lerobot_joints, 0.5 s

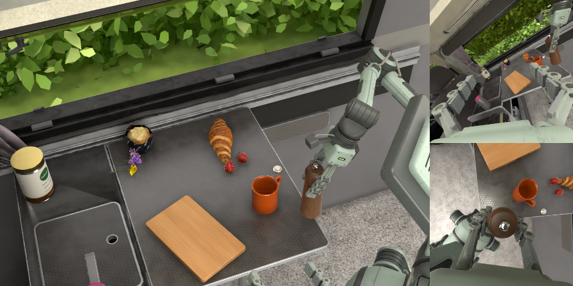R joints 103 34 -66 127 -84 98 66, 418 -29 174, 35 20 -92, 48 -88 0, 45. L joints -2 54 71 130 -61 78 -27, 364 336 330, 76 -65 -7, -63 -70 -35, 116. Torso joints 205. Camera 157 950 1323, 33 -62 -71, -90 -43 -4
{"right_j1.pos": 102.8, "right_j2.pos": 34.2, "right_j3.pos": -65.8, "right_j4.pos": 127.0, "right_j5.pos": -84.0, "right_j6.pos": 98.3, "right_j7.pos": 65.6, "right_grip.pos": 39, "left_j1.pos": -2.0, "left_j2.pos": 54.0, "left_j3.pos": 71.0, "left_j4.pos": 130.3, "left_j5.pos": -60.9, "left_j6.pos": 77.8, "left_j7.pos": -26.8, "left_grip.pos": 100, "t1.pos": 204.7}

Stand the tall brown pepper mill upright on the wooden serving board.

{"right_j1.pos": 103.0, "right_j2.pos": 28.1, "right_j3.pos": -68.2, "right_j4.pos": 118.3, "right_j5.pos": -87.6, "right_j6.pos": 97.8, "right_j7.pos": 62.5, "right_grip.pos": 31, "left_j1.pos": -2.0, "left_j2.pos": 54.0, "left_j3.pos": 71.0, "left_j4.pos": 130.3, "left_j5.pos": -60.9, "left_j6.pos": 77.8, "left_j7.pos": -26.8, "left_grip.pos": 100, "t1.pos": 204.8}
